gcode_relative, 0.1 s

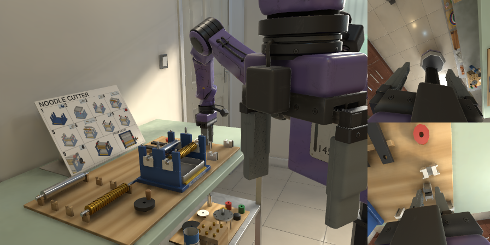R 32 -698 43, 0 0 -100, -85 -52 0, 32. L 461 157 318, 0 0 -100, 0 -100 0, 94. Base. Camera 673 349 456, -44 -86 -26, -89 46 -4

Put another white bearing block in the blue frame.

G4 P0
